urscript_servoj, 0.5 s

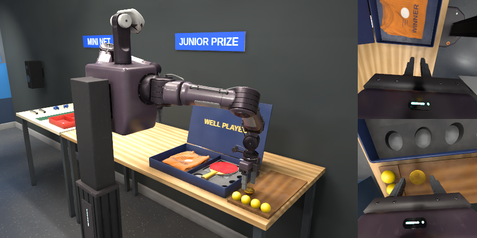R joints 84 70 -115 94 -59 -4 23, 416 -411 857, -1 0 -100, 100 0 -1, 64. L joints 125 46 -125 125 -66 16 76, 399 169 1057, 0 -7 -100, -100 -1 0, 16. Torso joints 810. Base. Camera -671 -1018 1500, 69 67 -27, 69 -72 -1
servoj([1.4587, 1.2294, -2.0059, 1.6395, -1.0348, -0.0719, 0.3971]) # right
rq_move(106) # right
servoj([2.1855, 0.7975, -2.1794, 2.1731, -1.1479, 0.2735, 1.3202]) # left
rq_move(218) # left
set_torso([0.810])
set_base([0.000, 0.000, 0.0000])

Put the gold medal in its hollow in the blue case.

servoj([1.4046, 1.1959, -2.0147, 1.5905, -0.9729, -0.0715, 0.3854]) # right
